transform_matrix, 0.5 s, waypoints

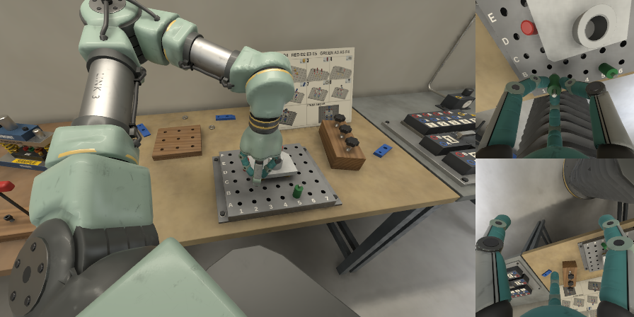R 418 -174 284, 0 0 -100, 0 100 0, 142, tips 0 -82 147, 71 41 147, -71 41 147. L 368 233 102, 0 1 -100, 88 -47 -1, 16, tips 0 16 146, 15 -9 145, -12 -7 144. Base. Head 41 43. Camera 88 55 469, 55 48 -68, 66 -75 0
right matrix: -1.000 0.000 -0.002 0.418 0.000 1.000 -0.001 -0.174 0.002 -0.001 -1.000 0.284; gripper: 0.142; thumb: 0.000 -0.082 0.147; index: 0.071 0.041 0.147; middle: -0.071 0.041 0.147
left matrix: 0.470 0.883 -0.005 0.368 0.883 -0.469 0.012 0.233 0.008 -0.010 -1.000 0.102; gripper: 0.016; thumb: 0.000 0.016 0.146; index: 0.015 -0.009 0.145; middle: -0.012 -0.007 0.144
base: 0.000 0.000 0.000
head: 0.717 0.751

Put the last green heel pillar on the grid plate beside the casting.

right matrix: -1.000 0.000 -0.001 0.417 0.000 1.000 0.000 -0.174 0.001 0.000 -1.000 0.284
left matrix: 0.467 0.884 -0.003 0.372 0.884 -0.467 0.000 0.191 -0.001 -0.003 -1.000 0.079; gripper: 0.001; thumb: 0.000 0.004 0.140; index: -0.001 0.002 0.136; middle: 0.001 0.001 0.137
